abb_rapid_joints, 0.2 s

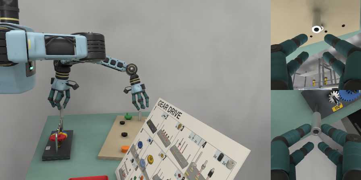R joints 92 -12 -99 103 -86 70 58, 205 159 153, -13 12 -98, -56 -83 -2, 14, tips 19 -15 132, 19 16 131, -19 11 130, -19 -11 130. L joints 86 36 -108 53 -67 54 55, 655 270 104, 26 -27 -93, 70 72 -1, 27, tips 19 22 131, 19 -22 131, -19 -21 131, -19 21 131. Torso joints 731. Base. Camera 275 -947 424, 26 95 -17, 97 -26 3
T_ROB_R: MoveAbsJ [92.1,-12.0,-99.5,103.3,-86.1,70.5,58.0], vmax, fine, tool0;
T_ROB_R: g_MoveTo 14.2;
T_ROB_R: Set_thumb [18.8,-14.7,131.5];
T_ROB_R: Set_index [18.6,15.8,131.0];
T_ROB_R: Set_middle [-18.6,11.2,130.2];
T_ROB_R: Set_ring [-18.6,-11.4,130.2];
T_ROB_L: MoveAbsJ [86.5,36.4,-107.5,52.7,-66.9,54.0,55.1], vmax, fine, tool0;
T_ROB_L: g_MoveTo 27.0;
T_ROB_L: Set_thumb [18.6,21.6,131.1];
T_ROB_L: Set_index [18.6,-21.6,131.2];
T_ROB_L: Set_middle [-18.6,-21.5,131.3];
T_ROB_L: Set_ring [-18.6,21.3,131.0];
Set_torso [731.2];
Set_base [0.0,0.0,0.0];

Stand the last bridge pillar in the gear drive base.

T_ROB_R: MoveAbsJ [92.0,-12.0,-99.8,103.3,-86.3,70.3,58.0], vmax, fine, tool0;
T_ROB_R: g_MoveTo 10.4;
T_ROB_R: Set_thumb [18.8,-13.2,131.2];
T_ROB_R: Set_index [18.6,13.7,130.3];
T_ROB_R: Set_middle [-18.6,11.3,130.1];
T_ROB_R: Set_ring [-18.6,-11.5,130.1];
T_ROB_L: Set_thumb [18.6,21.2,131.1];
T_ROB_L: Set_index [18.6,-22.1,131.1];
T_ROB_L: Set_middle [-18.6,-21.1,131.2];
